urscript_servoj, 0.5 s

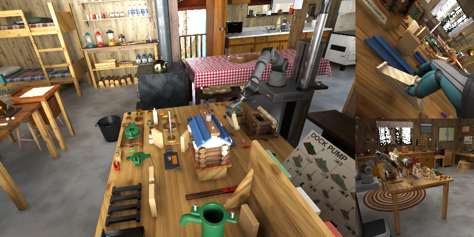R joints -35 55 11 69 -55 39 77, 546 355 900, 0 0 -100, 100 0 0, 22, tips 13 22 104, 17 56 105, 3 57 105. Torso joints 582. Base. Camera 997 1444 1545, -7 -87 -49, -99 11 -6
servoj([-0.6091, 0.9548, 0.1967, 1.2005, -0.9550, 0.6831, 1.3522])
rq_move(186)
set_thumb([0.013, 0.022, 0.104])
set_index([0.017, 0.056, 0.105])
set_middle([0.003, 0.057, 0.105])
set_torso([0.582])
set_base([0.000, 0.000, 0.0000])

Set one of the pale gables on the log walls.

servoj([-0.5021, 0.7104, 0.3804, 1.2295, -0.7956, 0.7843, 0.9466])
rq_move(232)
set_thumb([0.015, 0.041, 0.098])
set_index([0.017, 0.043, 0.101])
set_middle([0.003, 0.051, 0.103])
